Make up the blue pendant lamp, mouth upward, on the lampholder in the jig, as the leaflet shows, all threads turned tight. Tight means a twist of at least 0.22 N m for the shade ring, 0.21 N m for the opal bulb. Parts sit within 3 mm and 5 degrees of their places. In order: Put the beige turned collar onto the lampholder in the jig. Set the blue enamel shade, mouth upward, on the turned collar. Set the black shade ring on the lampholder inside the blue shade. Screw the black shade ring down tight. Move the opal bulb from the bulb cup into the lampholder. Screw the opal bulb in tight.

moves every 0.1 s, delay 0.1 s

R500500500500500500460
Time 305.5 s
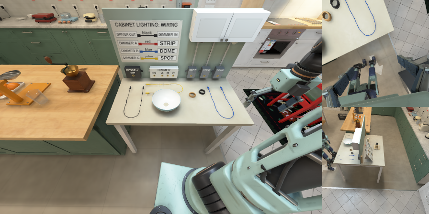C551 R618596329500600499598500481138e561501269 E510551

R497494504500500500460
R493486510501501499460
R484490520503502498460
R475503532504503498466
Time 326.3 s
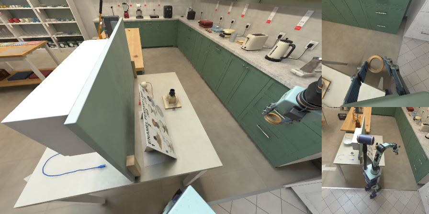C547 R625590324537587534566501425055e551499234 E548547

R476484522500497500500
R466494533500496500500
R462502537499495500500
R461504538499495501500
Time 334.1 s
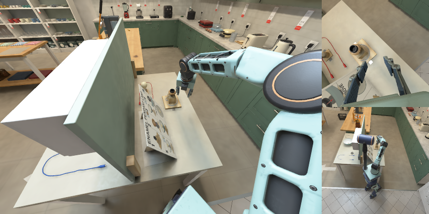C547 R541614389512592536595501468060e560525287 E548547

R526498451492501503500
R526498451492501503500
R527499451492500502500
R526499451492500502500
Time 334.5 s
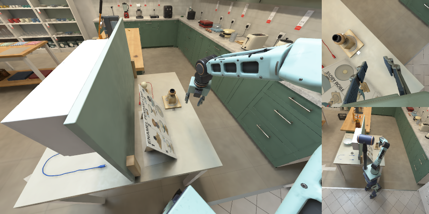C547 R552613368508596526595501467060e566515273 E548547

R526498451492501503500e509487469
R527498451492501503500
R527499451492500502500
R526499451492500502500
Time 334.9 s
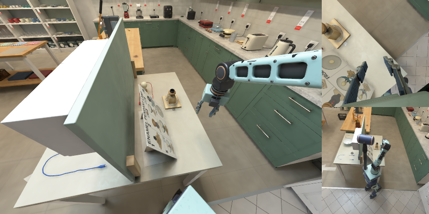C547 R563613346505599516594501467060e569508258 E548547

R526499451493501502500
R527499451493501502500
R527499451493500502500
R526499454494500501500
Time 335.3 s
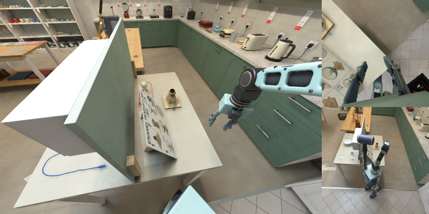C547 R574612324502600506594500466060e565503244 E548547

R524499457495500501500
R519499465496500501500
R513500476
R507500489
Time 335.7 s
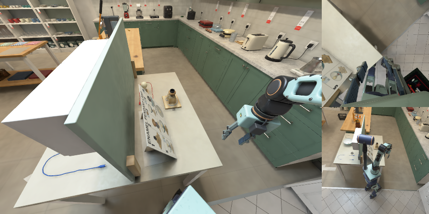C547 R584612307500600501594500466060e556500236 E548547

R502500497
hold
hold
hold
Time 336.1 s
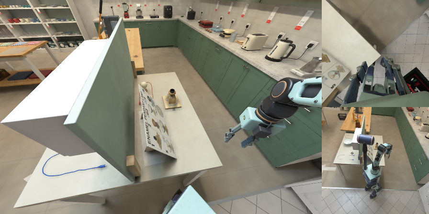C547 R585612306500600500594500466060e554499235 E548547

B496501499
B490502496
B483503492
B476504489
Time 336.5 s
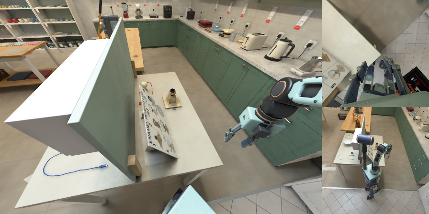C547 R584612306500600500594500466060e555500236 E548547

B470505487
B463506485
B457508482
B452509479
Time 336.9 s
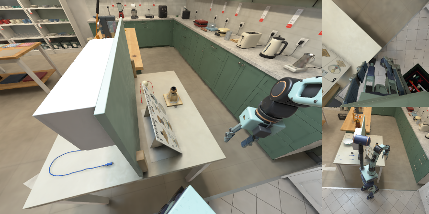C547 R584612306500600500594500466060e556500237 E548547

B448510477
B444511476
B440512474
B436512472
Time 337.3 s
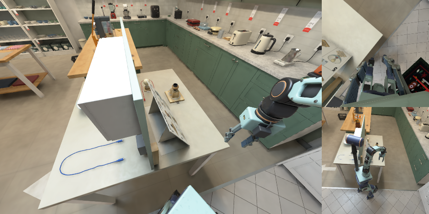C547 R584612306500600500594500466060e557500237 E548547

B433513471
B432513471
B431514470
B431514470
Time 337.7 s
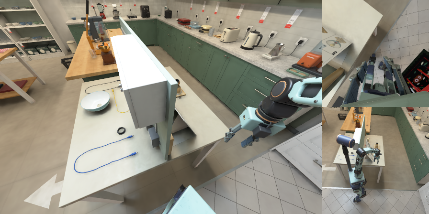C547 R585612306500600500594500466060e558499238 E548547

B431514470
B432513470
B434513471
B435512472
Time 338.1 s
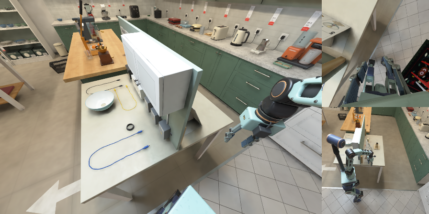C547 R585612306500600500594500466060e557499238 E548547

B439511474
B442511475
B447510477
B452509479
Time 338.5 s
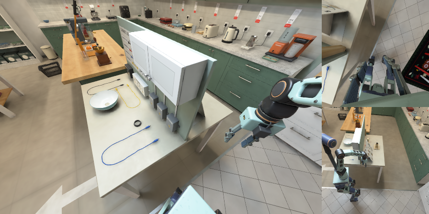C547 R585612306500600500594500466060e557499237 E548547

B457508481
B462507483
B468506486
B474505489
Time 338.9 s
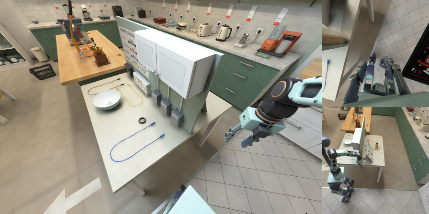C547 R585612306500600500594500466060e556499237 E548547

B481503492
B488502495
hold
B494501499
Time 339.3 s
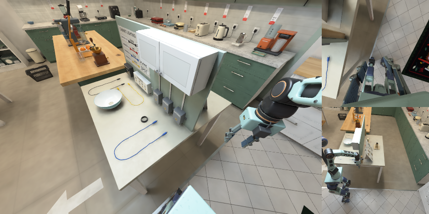C547 R585612306500600500594500466060e555499236 E548547

B485504497
B472507495
B461510493
B452512491
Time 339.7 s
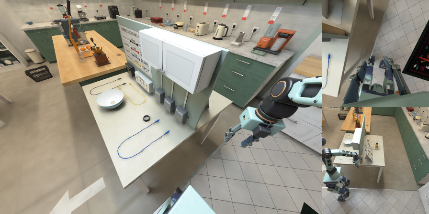C547 R584612306500600500594500466060e556500236 E548547

B446514490
B441515489
B439516489
B438516489
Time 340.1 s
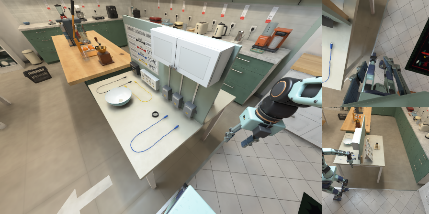C547 R584612306500600500594500466060e558500237 E548547

B442515490
B447514490
B455512491
B464509493
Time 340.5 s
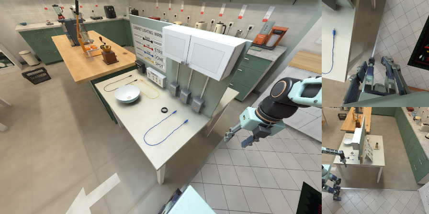C547 R585612306500600500594500466060e557499237 E548547

B474506496
B486503498
B495502499
B496506500
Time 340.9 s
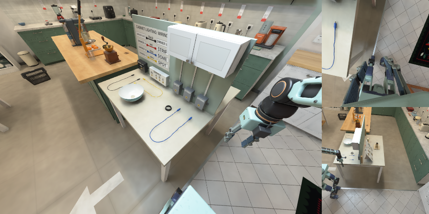C547 R585612306500600500594500466060e555499236 E548547

B491512502
B484519503
B479524503
B476528503
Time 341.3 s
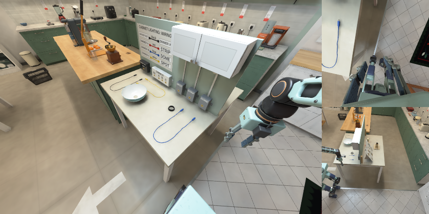C547 R584612306500600500594500466060e556500235 E548547

B473532504
B471534504
B472534504
B473532504
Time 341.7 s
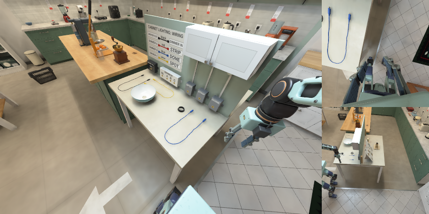C547 R585612306500600500594500466060e557499235 E548547

B475530504
B478526504
B482522503
B486516502
